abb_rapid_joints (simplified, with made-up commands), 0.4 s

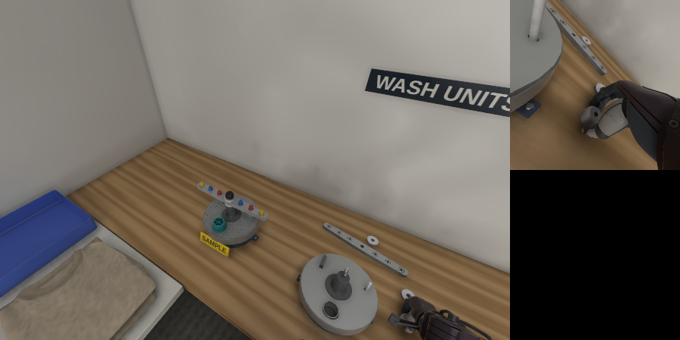R joints 66 42 -113 89 19 -44 94, 515 -183 14, 0 0 -100, 100 -2 0, 32, tips 12 17 105, 20 62 105, 5 61 105, -8 34 55, -18 33 50. Torso joints 763. Base. Camera 124 42 695, 66 40 -63, 52 -85 0
MoveAbsJ [65.6,41.7,-112.9,88.9,18.8,-43.6,94.2], v10, fine, tool0;
g_MoveTo 32.3;
Set_thumb [12.5,16.7,104.6];
Set_index [20.2,61.7,105.1];
Set_middle [5.1,61.5,105.4];
Set_ring [-8.3,34.0,55.4];
Set_little [-18.3,32.5,49.7];
Set_torso [762.9];
Set_base [0.0,0.0,0.0];

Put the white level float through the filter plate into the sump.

MoveAbsJ [65.7,41.7,-112.9,89.0,18.7,-43.6,94.3], v10, fine, tool0;
g_MoveTo 23.3;
Set_thumb [12.6,18.5,103.7];
Set_index [20.2,55.1,106.1];
Set_middle [5.1,57.8,105.7];
Set_ring [-8.4,34.1,55.0];
Set_little [-18.1,32.5,49.6];
